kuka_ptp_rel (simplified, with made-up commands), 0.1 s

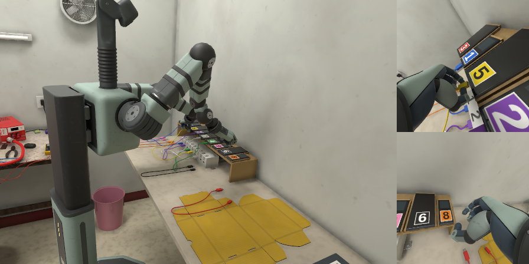R joints 141 10 24 125 45 22 72, 524 -197 202, 40 29 -87, 57 -82 -1, 14, tips 14 21 91, 14 59 92, 6 36 62, -8 33 55. L joints 98 -16 -2 44 52 -36 64, 659 240 102, 20 7 -98, -12 -99 -10, 0, tips 11 -32 88, 16 -48 92, 6 -38 53, -8 -37 47. Torso joints 752. Base. Camera -348 -921 647, 65 68 -33, 74 -67 8

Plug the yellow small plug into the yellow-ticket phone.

R: PTP_REL {A1 -0.05, A2 -0.03, A3 0.01, A4 -0.10, A5 -0.01, A6 -0.05, A7 -0.04}
R: GRIP(14.0)
L: PTP_REL {A1 0.42, A2 0.15, A3 0.46, A4 0.80, A5 -0.24, A6 0.74, A7 -0.12}
L: GRIP(0.1)
L: SET_thumb({thumb_x 0.5, thumb_y 2.4, thumb_z 1.4})
L: SET_index({index_x 0.0, index_y -2.1, index_z 2.1})
